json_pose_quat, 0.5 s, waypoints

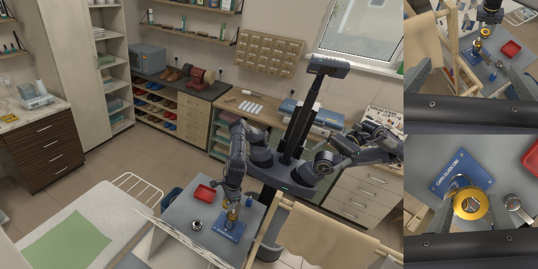R 628 -158 162, 0 0 -100, -68 -73 0, 48. L 391 139 428, 65 -54 -53, -64 -77 0, 110. Base. Camera 1275 -1 993, -73 -37 -58, -51 86 9
{"right": {"position": [0.628, -0.158, 0.162], "rotation": [0.001, 0.931, -0.365, -0.001], "gripper": 0.048}, "left": {"position": [0.391, 0.139, 0.428], "rotation": [0.166, 0.822, -0.297, 0.456], "gripper": 0.110}, "base": [0.000, 0.000, 0.000]}

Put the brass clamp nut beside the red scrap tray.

{"right": {"position": [0.626, -0.199, 0.150], "rotation": [0.001, 0.679, -0.734, -0.001], "gripper": 0.038}, "base": [0.000, 0.000, -0.001]}
